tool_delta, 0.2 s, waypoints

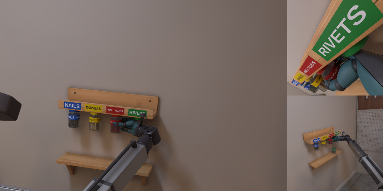R -93 457 1799, -97 0 26, 26 0 97, 53, tips 15 9 123, 21 77 123, 4 77 123, -13 78 120, -28 75 107. Base. Camera 1588, 1 17 98, 100 -7 0

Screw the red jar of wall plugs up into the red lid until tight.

R487495476482500500506t500497500i500505500m500506500r500505500l500505499 B500500500
